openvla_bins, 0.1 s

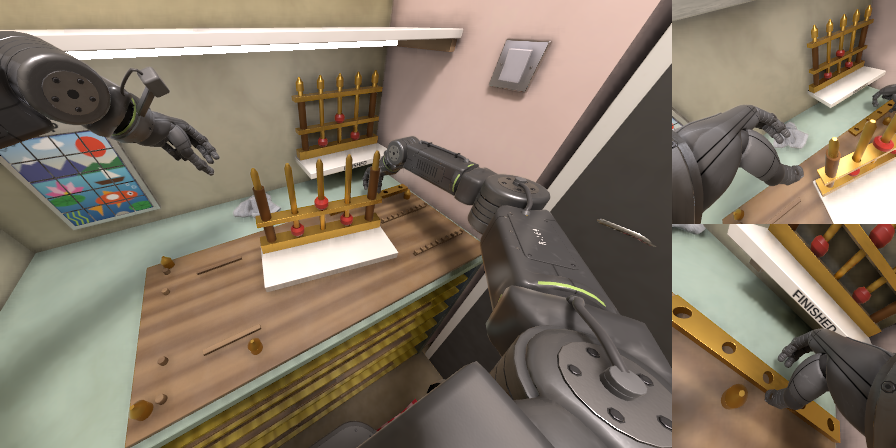R 125 -118 781, -1 75 66, -46 -59 66, 41, tips 12 13 104, 20 66 105, 6 66 105, -8 33 55, -18 33 50. L -239 -116 423, 43 57 70, 30 64 -71, 41, tips 13 -13 104, 20 -66 106, 6 -66 105, -8 -34 55, -18 -33 50. Base. Camera 491, 0 -74 -67

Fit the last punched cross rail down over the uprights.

128 128 128 128 128 128 128 128 128 128 128 128 128 128 128 128 128 128 128 128 128 128 128 128 128 128 128 128 129 128 128 128 128 128 128 128 128 128 128 128 128 128 128 128 128 128 128
